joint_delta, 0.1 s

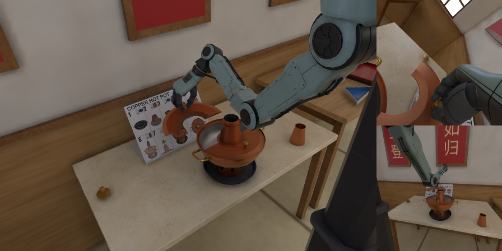R joints -6 33 81 38 -98 -85, 679 186 289, 25 3 -97, -12 99 0, 10, tips 20 40 148, 31 69 150, 7 70 150, -13 52 68. Torso joints 740. Base. Camera -330 457 911, 79 -22 -57, -31 -95 -6

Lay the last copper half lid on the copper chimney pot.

R551481523517457475490t500525490i497488496m500488494r500500500 B500500500
